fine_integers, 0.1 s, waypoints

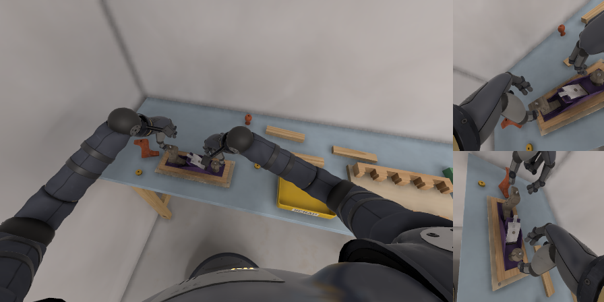R 499 -30 108, 0 0 -100, 87 50 0, 49, tips 15 14 124, 24 79 126, 6 78 125, -10 40 66, -22 39 60. L 566 131 158, 0 0 -100, -92 39 0, 44, tips 15 -17 125, 24 -76 126, 6 -76 126, -10 -40 66, -21 -39 60. Base. Head -9 55. Camera 122 -12 679, 57 -9 -82, -16 -99 0
49875,-2991,10769,-15682,-27161,-40,4908,1513,1437,12446,2362,7850,12589,596,7840,12548,-982,4011,6619,-2159,3870,6005,56640,13123,15785,17385,-26153,-31,4407,1487,-1717,12461,2422,-7636,12579,593,-7611,12581,-1016,-4007,6605,-2143,-3867,5976,0,0,0,-1619,9530

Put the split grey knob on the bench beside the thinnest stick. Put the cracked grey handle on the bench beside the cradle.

49884,-2994,10063,-15681,-27162,-41,4897,1517,1443,12448,2360,7855,12587,593,7845,12544,-987,4014,6584,-2184,3978,5879,56598,13128,15079,17530,-26049,-5,4410,1493,-1712,12462,2419,-7642,12577,590,-7618,12577,-1029,-4091,6482,-2060,-3890,5926,1,0,4,-1620,9528
